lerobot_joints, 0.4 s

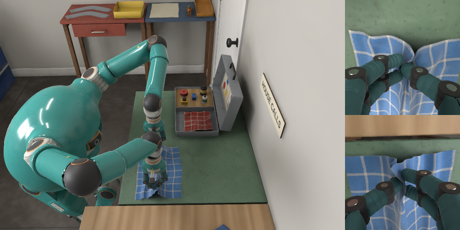R joints 146 66 -114 119 -71 66 61, 445 -142 64, 1 -2 -100, -98 -20 0, 0, tips 0 -8 146, 12 6 147, -12 8 147. L joints 141 57 -102 123 -72 68 101, 398 70 63, -1 0 -100, 97 22 -1, 0, tips 0 7 146, 12 -7 147, -12 -6 147. Torso joints 355. Base. Camera 649 -796 1014, -14 74 -66, 98 17 -2
{"right_j1.pos": 146.3, "right_j2.pos": 65.9, "right_j3.pos": -113.6, "right_j4.pos": 119.0, "right_j5.pos": -70.6, "right_j6.pos": 66.3, "right_j7.pos": 60.7, "right_grip.pos": 0, "right_thumb_x.pos": 0.0, "right_thumb_y.pos": -7.8, "right_thumb_z.pos": 146.3, "right_index_x.pos": 11.5, "right_index_y.pos": 6.2, "right_index_z.pos": 147.1, "right_middle_x.pos": -11.5, "right_middle_y.pos": 7.7, "right_middle_z.pos": 146.8, "left_j1.pos": 141.1, "left_j2.pos": 57.3, "left_j3.pos": -101.5, "left_j4.pos": 122.9, "left_j5.pos": -72.4, "left_j6.pos": 68.5, "left_j7.pos": 101.0, "left_grip.pos": 0, "left_thumb_x.pos": 0.0, "left_thumb_y.pos": 6.9, "left_thumb_z.pos": 146.2, "left_index_x.pos": 11.5, "left_index_y.pos": -6.7, "left_index_z.pos": 147.1, "left_middle_x.pos": -11.5, "left_middle_y.pos": -6.0, "left_middle_z.pos": 147.2, "t1.pos": 355.4, "forward.pos": 0.0, "left.pos": 0.0, "turn_left.pos": 0.0}

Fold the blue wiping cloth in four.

{"right_j1.pos": 152.2, "right_j2.pos": 73.1, "right_j3.pos": -106.3, "right_j4.pos": 124.7, "right_j5.pos": -63.6, "right_j6.pos": 76.2, "right_j7.pos": 64.3, "right_grip.pos": 0, "right_thumb_x.pos": 0.0, "right_thumb_y.pos": 3.3, "right_thumb_z.pos": 140.9, "right_index_x.pos": 11.5, "right_index_y.pos": -1.8, "right_index_z.pos": 143.6, "right_middle_x.pos": -11.5, "right_middle_y.pos": 0.0, "right_middle_z.pos": 143.3, "left_j1.pos": 149.7, "left_j2.pos": 59.4, "left_j3.pos": -96.4, "left_j4.pos": 124.9, "left_j5.pos": -61.5, "left_j6.pos": 74.4, "left_j7.pos": 99.7, "left_grip.pos": 0, "left_thumb_x.pos": 0.0, "left_thumb_y.pos": -3.3, "left_thumb_z.pos": 141.7, "left_index_x.pos": 11.5, "left_index_y.pos": 1.3, "left_index_z.pos": 143.8, "left_middle_x.pos": -11.5, "left_middle_y.pos": 1.5, "left_middle_z.pos": 144.3, "t1.pos": 354.9, "forward.pos": 0.0, "left.pos": 0.0, "turn_left.pos": 0.0}
